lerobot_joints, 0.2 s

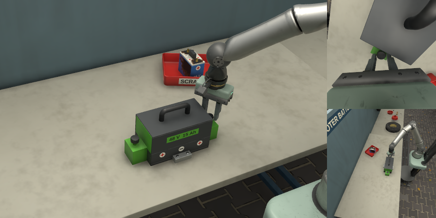R joints 21 36 56 111 -37 53 -72, 476 175 923, 0 0 -100, 82 57 0, 30. Torso joints 493. Camera -519 916 1918, 68 -39 -63, -45 -89 6
{"j1.pos": 20.9, "j2.pos": 36.1, "j3.pos": 55.6, "j4.pos": 111.0, "j5.pos": -37.3, "j6.pos": 53.3, "j7.pos": -71.6, "grip.pos": 28, "t1.pos": 493.3}

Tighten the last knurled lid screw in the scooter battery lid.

{"j1.pos": 23.1, "j2.pos": 38.9, "j3.pos": 59.5, "j4.pos": 110.7, "j5.pos": -41.3, "j6.pos": 55.3, "j7.pos": -85.0, "grip.pos": 28, "t1.pos": 495.2}
